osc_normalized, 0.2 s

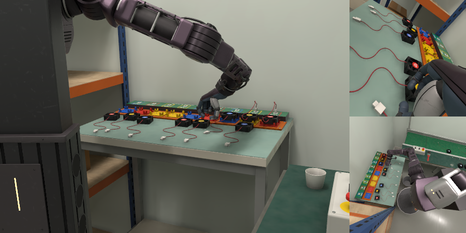R 280 -463 43, -7 12 -99, 68 73 4, 13, tips 14 21 90, 14 57 92, 5 37 62, -8 34 55, -18 33 50. Base. Camera -962 -442 379, 97 7 -25, 6 -100 -3

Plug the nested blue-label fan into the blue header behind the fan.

[-0.002, 0.000, -0.002, 0.002, -0.002, 0.004, 0.68, 0.000, 0.000, 0.000, 0.000, 0.000, 0.000, 0.000, 0.000, 0.000, 0.000, 0.000, 0.000, 0.000, 0.000, 0.000, 0.000, 0.000, 0.000]
